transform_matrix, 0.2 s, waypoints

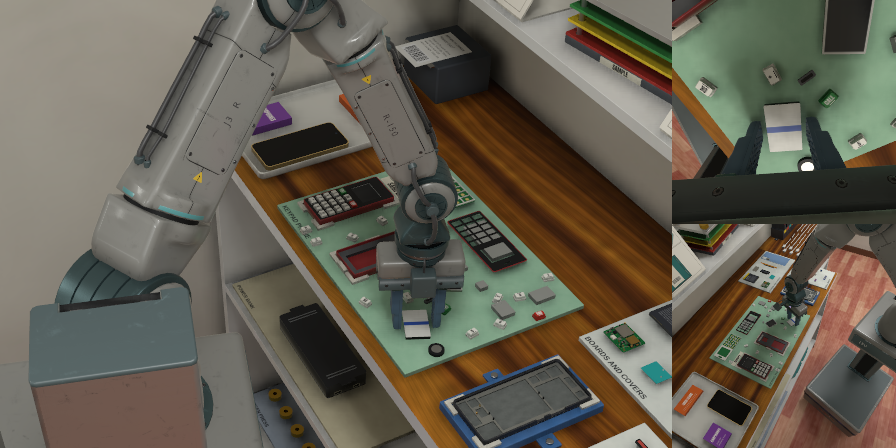R 237 -374 22, 0 0 -100, -13 -99 0, 41. Base. Camera -818 -54 1094, 76 -15 -64, -19 -98 0
matrix: 0.991 -0.133 0.001 0.237 -0.133 -0.991 0.001 -0.374 0.000 -0.001 -1.000 0.022; gripper: 0.041
base: 0.000 0.000 0.000

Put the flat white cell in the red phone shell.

matrix: 0.991 -0.134 0.001 0.237 -0.134 -0.991 0.001 -0.374 0.000 -0.001 -1.000 0.022; gripper: 0.030
